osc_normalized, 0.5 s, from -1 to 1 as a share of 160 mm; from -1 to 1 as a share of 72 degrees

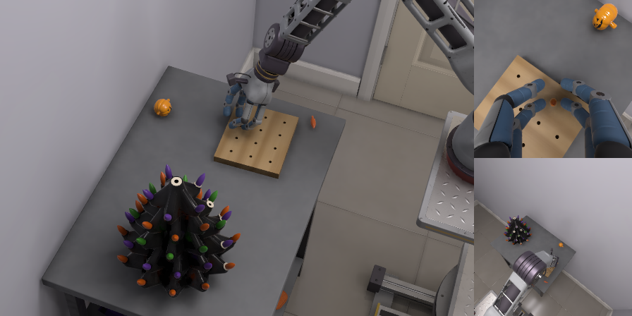R 875 59 52, 32 27 -91, 64 -77 0, 24, tips 18 -20 147, 18 20 147, -18 20 147, -18 -20 146. Camera 486 1271 1545, 18 -58 -79, -93 -35 4

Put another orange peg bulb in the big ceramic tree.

[-0.001, 0.000, -0.027, 0.000, 0.000, 0.000, 0.70, 0.000, 0.024, -0.001, 0.000, -0.022, 0.000, 0.000, -0.025, -0.001, 0.000, 0.020, 0.002]
